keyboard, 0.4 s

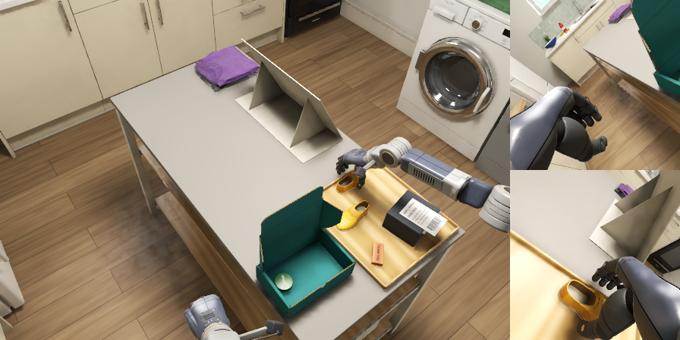R 304 1068 879, 0 100 0, -61 0 79, 66, tips 15 6 124, 22 87 126, 4 87 125, -13 88 122, -28 90 109. L -92 920 351, -7 99 16, 41 17 -90, 24, tips 15 -27 124, 21 -67 126, 4 -66 125, -12 -67 122, -27 -69 109. Base. Camera 1111, 0 76 65, 100 0 0

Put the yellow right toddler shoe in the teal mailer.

R> f8
